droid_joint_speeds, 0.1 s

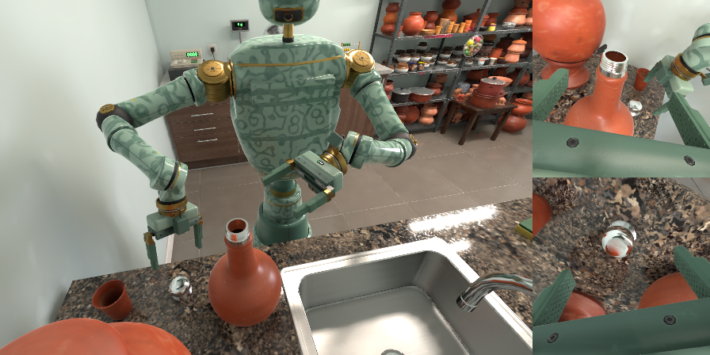R joints 61 72 -72 112 -144 86 -18, 445 -395 119, 29 -10 -95, -55 80 -25, 110. L joints 56 14 -57 99 -129 41 -17, 493 -135 304, 33 -92 -20, -94 -33 0, 110. Torso joints 450. Camera 884 -240 655, -79 14 -60, 20 98 -3

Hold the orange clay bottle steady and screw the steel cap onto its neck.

[0.00, -0.17, -0.03, -0.33, 0.13, 0.02, -0.20, 0.06, -0.02, -0.13, -0.06, -0.26, 0.13, -0.14, -0.18, 0.05, 0.000]
